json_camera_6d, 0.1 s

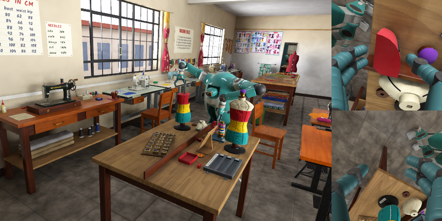R 150 -247 2435, -6 96 27, 100 4 8, 59, tips 0 -39 146, 12 38 146, -12 38 147. L 474 103 2046, -10 90 42, -40 35 -85, 61, tips 0 40 145, 12 -38 146, -12 -39 147. Base. Camera 1492, 5 -96 -27
{"right": {"position": [0.150, -0.247, 2.435], "rotation": [-0.066, -0.273, 0.960, 0.996, 0.041, 0.081], "gripper": 0.059, "thumb": [0.000, -0.039, 0.146], "index": [0.012, 0.038, 0.146], "middle": [-0.012, 0.038, 0.147]}, "left": {"position": [0.474, 0.103, 2.046], "rotation": [0.911, 0.254, -0.325, -0.400, 0.348, -0.848], "gripper": 0.061, "thumb": [0.000, 0.040, 0.145], "index": [0.012, -0.038, 0.146], "middle": [-0.012, -0.039, 0.147]}, "base": [0.000, 0.000, 0.000]}

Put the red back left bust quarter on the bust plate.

{"right": {"position": [0.150, -0.247, 2.435], "rotation": [-0.066, -0.273, 0.960, 0.996, 0.041, 0.081], "gripper": 0.060, "thumb": [0.000, -0.039, 0.146], "index": [0.012, 0.038, 0.146], "middle": [-0.012, 0.038, 0.147]}, "left": {"position": [0.475, 0.103, 2.046], "rotation": [0.911, 0.254, -0.326, -0.400, 0.347, -0.848], "gripper": 0.051, "thumb": [0.000, 0.032, 0.145], "index": [0.012, -0.030, 0.146], "middle": [-0.012, -0.031, 0.147]}, "base": [0.000, 0.000, 0.000]}
